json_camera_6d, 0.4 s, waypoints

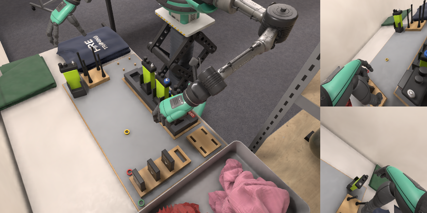R -353 -266 846, 0 62 79, -82 45 -35, 96, tips 15 -12 123, 21 106 124, 4 106 125, -13 107 122, -28 104 102. L 32 42 737, -1 54 84, 98 -15 10, 46, tips 14 -6 121, 15 -88 122, 7 -44 74, -10 -40 66, -21 -39 59. Base. Camera 786, 0 -62 -79
{"right": {"position": [-0.353, -0.266, 0.846], "rotation": [0.571, 0.645, -0.508, -0.821, 0.451, -0.350], "gripper": 0.096, "thumb": [0.015, -0.012, 0.123], "index": [0.021, 0.106, 0.124], "middle": [0.004, 0.106, 0.125], "ring": [-0.013, 0.107, 0.122], "little": [-0.028, 0.104, 0.102]}, "left": {"position": [0.032, 0.042, 0.737], "rotation": [-0.182, -0.826, 0.533, 0.983, -0.150, 0.105], "gripper": 0.046, "thumb": [0.014, -0.006, 0.121], "index": [0.015, -0.088, 0.122], "middle": [0.007, -0.044, 0.074], "ring": [-0.010, -0.040, 0.066], "little": [-0.021, -0.039, 0.059]}, "base": [0.000, 0.000, 0.000]}

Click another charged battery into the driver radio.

{"right": {"position": [-0.354, -0.266, 0.846], "rotation": [0.570, 0.645, -0.508, -0.821, 0.451, -0.350], "gripper": 0.096, "thumb": [0.015, -0.012, 0.123], "index": [0.021, 0.106, 0.124], "middle": [0.004, 0.106, 0.125], "ring": [-0.013, 0.107, 0.122], "little": [-0.028, 0.104, 0.102]}, "left": {"position": [0.021, 0.089, 0.728], "rotation": [-0.768, -0.581, 0.269, 0.630, -0.611, 0.478], "gripper": 0.046, "thumb": [0.014, -0.006, 0.121], "index": [0.015, -0.089, 0.122], "middle": [0.007, -0.044, 0.073], "ring": [-0.010, -0.040, 0.066], "little": [-0.021, -0.039, 0.060]}, "base": [0.000, 0.000, 0.000]}
